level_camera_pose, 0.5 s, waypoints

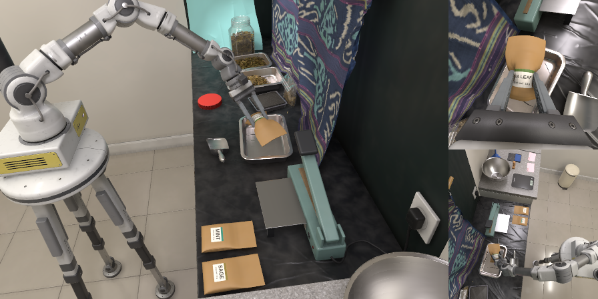R 57 674 977, 45 81 -38, -87 31 -38, 39. Camera 798, -6 63 78, 100 10 0
R514668494545581462413531462039

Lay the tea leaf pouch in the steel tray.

R517683505541580456409535480039
